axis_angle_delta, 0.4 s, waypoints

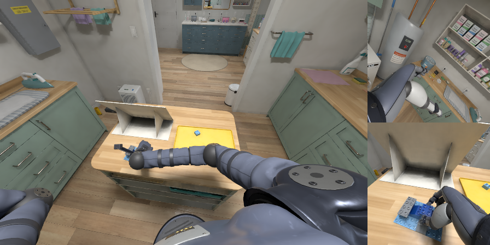R 555 71 69, 32 38 -87, 76 -64 0, 15, tips 15 25 124, 15 66 125, 7 44 63, -10 43 56, -22 42 51. L 413 561 570, 89 35 -29, 38 -93 4, 96, tips 15 12 123, 21 -106 124, 4 -106 125, -13 -107 122, -28 -104 102. Base. Head -23 47. Camera 123 -30 706, 63 -26 -74, -38 -92 0

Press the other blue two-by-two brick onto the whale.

right position: -0.2 -0.1 -1.3; rotation: -0.52 0.50 0.69 0.5; gripper: 0.1; thumb: 0.1 1.6 -0.4; index: 0.2 -1.4 -0.4; middle: 0.0 0.0 0.0; ring: 0.0 0.0 0.0; little: 0.1 -0.1 0.1
left position: 0.0 0.0 0.0
base: 0.0 0.0 0.0
